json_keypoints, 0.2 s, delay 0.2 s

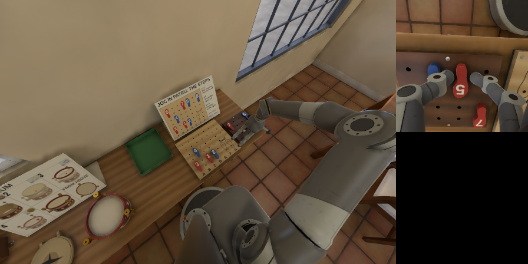R 505 368 856, -2 -1 -100, -100 -4 2, 27, tips 0 -26 176, 30 125 157, 0 24 178, -30 125 157. Base. Head 56 62. Camera -24 210 1686, 26 38 -89, 83 -56 0
{"arm": {"points": [507.4, 368.6, 975.7, 528.2, 368.8, 855.3, 481.6, 366.9, 856.3], "thumb": [0.0, -26.0, 176.1], "index": [30.3, 124.7, 157.1], "middle": [0.0, 24.0, 178.3], "ring": [-30.3, 124.5, 156.9]}, "base": [0.0, 0.0, 0.000], "head": [0.978, 1.090]}

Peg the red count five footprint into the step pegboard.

{"arm": {"points": [507.5, 368.7, 960.4, 528.4, 369.1, 840.0, 481.8, 367.2, 840.9], "thumb": [0.0, -25.9, 176.2], "index": [30.3, 124.6, 157.2], "middle": [0.0, 23.9, 178.3], "ring": [-30.3, 124.5, 157.6]}, "head": [0.976, 1.089]}
